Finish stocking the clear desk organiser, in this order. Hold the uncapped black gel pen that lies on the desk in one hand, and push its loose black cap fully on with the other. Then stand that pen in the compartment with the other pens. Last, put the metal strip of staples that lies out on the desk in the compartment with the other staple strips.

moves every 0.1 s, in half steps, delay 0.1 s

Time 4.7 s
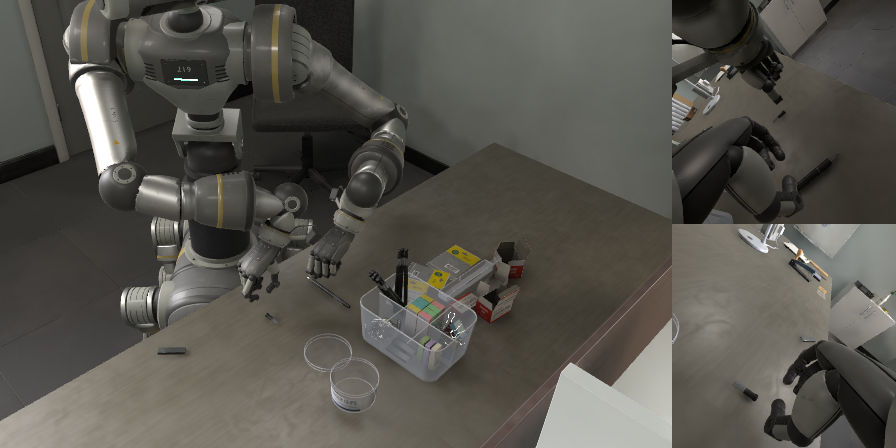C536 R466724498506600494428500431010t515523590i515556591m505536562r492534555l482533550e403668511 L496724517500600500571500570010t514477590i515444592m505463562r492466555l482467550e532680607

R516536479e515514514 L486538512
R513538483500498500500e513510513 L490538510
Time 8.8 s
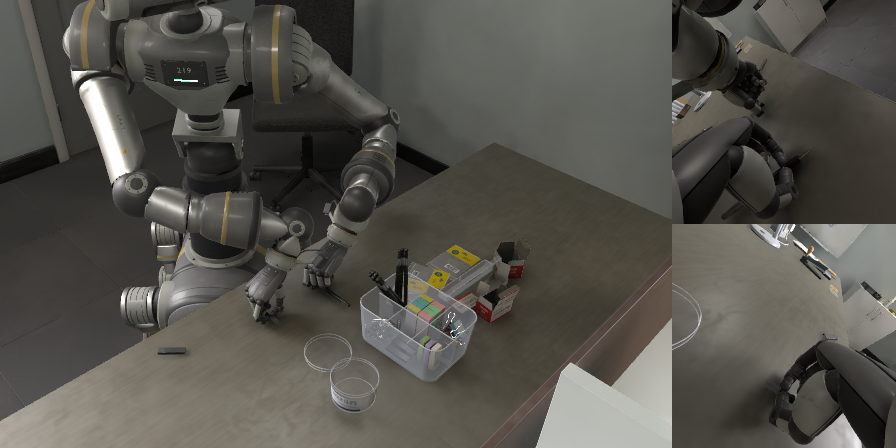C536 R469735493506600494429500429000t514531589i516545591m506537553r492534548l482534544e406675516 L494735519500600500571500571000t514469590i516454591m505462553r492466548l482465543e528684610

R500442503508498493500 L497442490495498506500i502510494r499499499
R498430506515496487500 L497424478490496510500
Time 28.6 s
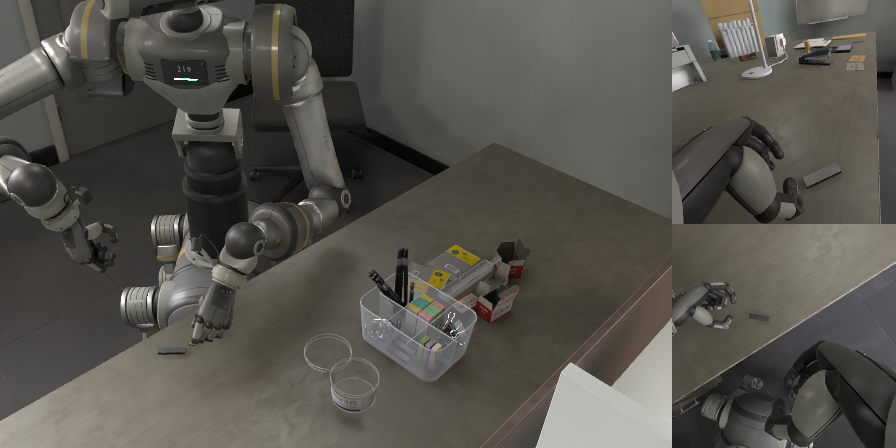C536 R398693495555554563490580440010t514524590i514555592m506537562r492534555l482533550e312650530 L435724471450586498496500600014t514479591i514442592m505464562r491466555l482467550e498706560

L477520500
L469530501
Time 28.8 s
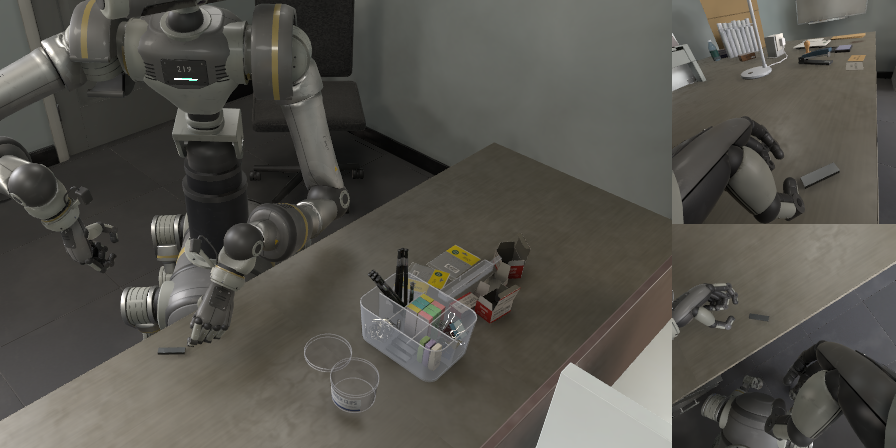C536 R398693495555554563490580440010t514524590i514555592m506537562r492534555l482533550e312650530 L434725471450586498496500600014t514479591i514442592m505464562r491466555l482467550e497706560

L467534500
L476536502
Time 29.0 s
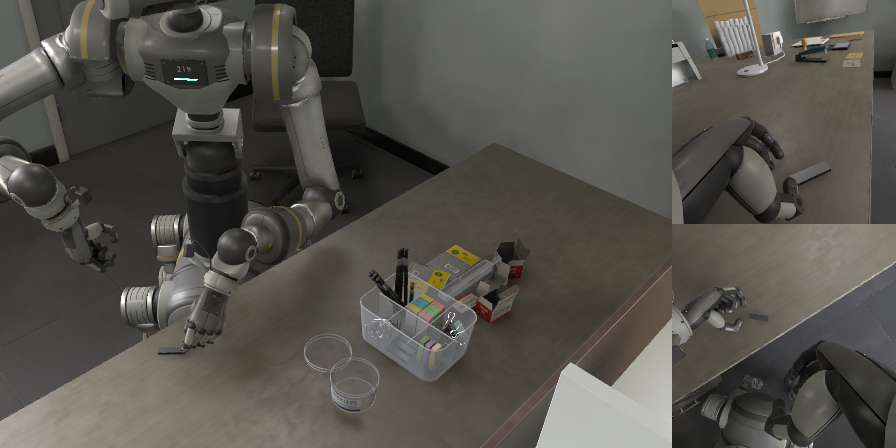C536 R398693495555554563490580440010t514524590i514555592m506537562r492534555l482533550e312650530 L430729471450586498496500600014t514479591i514442592m505464562r491466555l482467550e495707560

L487532500
L494524501
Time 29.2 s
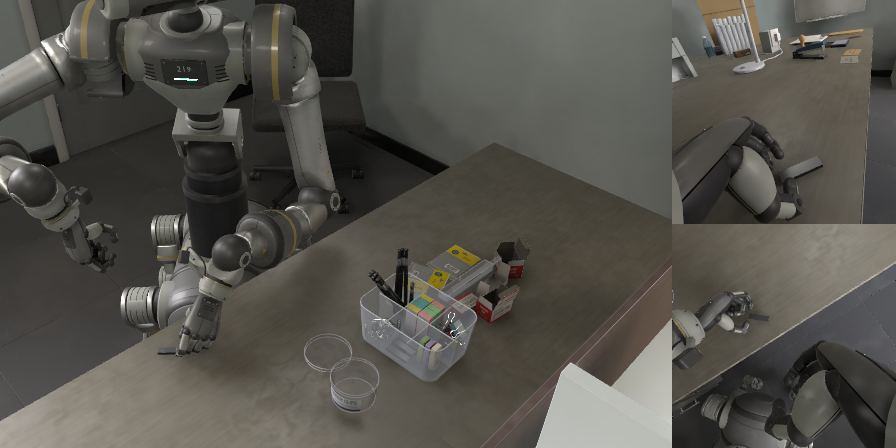C536 R398693495555554563490580440010t514524590i514555592m506537562r492534555l482533550e312650530 L428733471450586498496500600014t514479591i514442592m505464562r491466555l482467550e492708561

L498514499
hold
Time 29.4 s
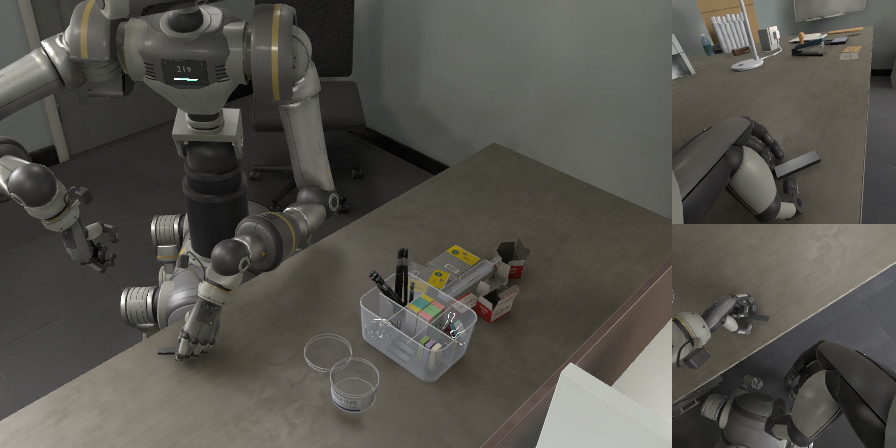C536 R398693495555554563490580440010t514524590i514555592m506537562r492534555l482533550e312650530 L428735471450586498496500600014t514479591i514442592m505464562r491466555l482467550e491708561

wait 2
L500502500
hold
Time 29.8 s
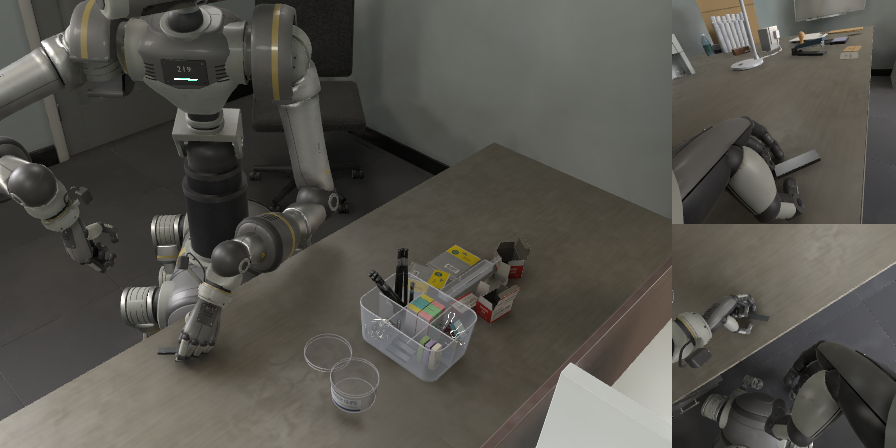C536 R398693495555554563490580440010t514524590i514555592m506537562r492534555l482533550e312650530 L428735471450586498496500600014t514479591i514442592m505464562r491466555l482467550e491708562

hold
L500502500
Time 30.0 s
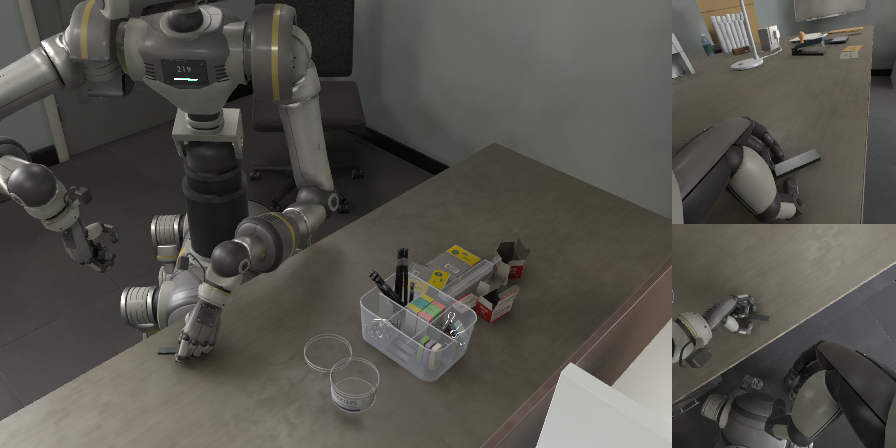C536 R398693495555554563490580440010t514524590i514555592m506537562r492534555l482533550e312650530 L428735471450586498496500600014t514479591i514442592m505464562r491466555l482467550e491708562

L500504500
hold
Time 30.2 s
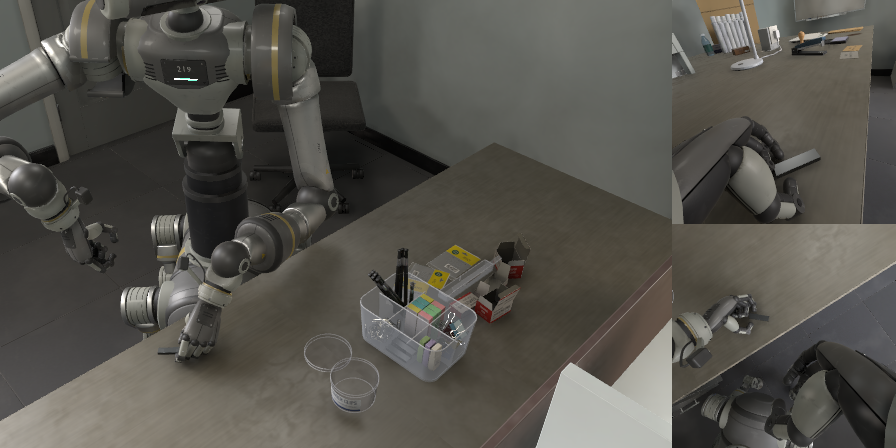C536 R398693495555554563490580440010t514524590i514555592m506537562r492534555l482533550e312650530 L428736471450586498496500600014t514479591i514442592m505464562r491466555l482467550e491708562

Lt500496500i500504500
L500504500t501495500i501505500
